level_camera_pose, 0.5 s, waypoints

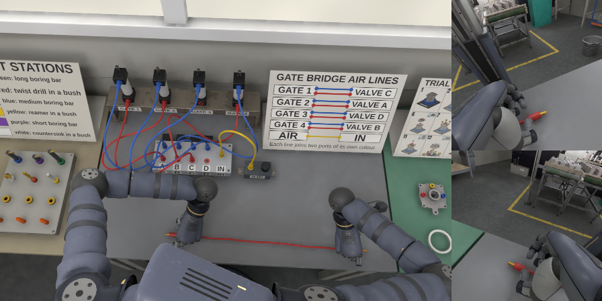R 412 1166 169, 40 91 -3, -7 -1 -100, 10, tips 18 29 106, 18 64 108, 6 44 74, -10 40 66, -21 39 60. L -160 1167 216, -41 91 4, 8 0 100, 10, tips 17 -29 107, 18 -65 108, 7 -44 74, -10 -40 66, -22 -40 59. Base. Camera 1191, 0 92 40, 100 0 0
R603791292540591497493499400010t500500500i500500500m500500500r500500500l500500500 L460792304459591504508500600010t500500500i500500500m500500500r500500500l500500500 B500500500

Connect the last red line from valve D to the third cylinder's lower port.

R605799292540591497493499400010r500500499 L459799304460591504508500600010r500500499
